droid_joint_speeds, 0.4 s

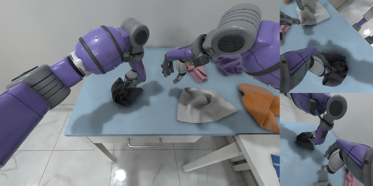R joints 97 53 -62 123 65 -73 30, 488 -115 963, 0 -1 -100, 81 58 -1, 28, tips 15 25 124, 21 69 125, 4 69 125, -13 69 121. L joints 96 13 -65 79 62 -105 -33, 524 55 880, 0 62 -78, 0 78 62, 0, tips 15 -40 124, 21 -52 126, 4 -49 124, -13 -47 122. Torso joints 391. Base. Head 0 52. Camera 174 0 1264, 62 0 -78, 0 -100 0

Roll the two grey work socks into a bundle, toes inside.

[0.00, 0.00, 0.00, 0.00, 0.00, 0.00, 0.00, 0.71, 0.000, 0.000, 0.000, 0.000, 0.000, 0.000, 0.000, 0.000, 0.000, 0.000, 0.000, 0.000, 0.06, -0.04, -0.13, -0.08, 0.05, 0.05, 0.01, 1.00, 0.000, 0.000, 0.000, 0.000, 0.000, 0.000, 0.000, 0.000, 0.000, 0.000, 0.000, 0.000, 0.000, 0.000, 0.000, 0.000, 0.00, 0.00]
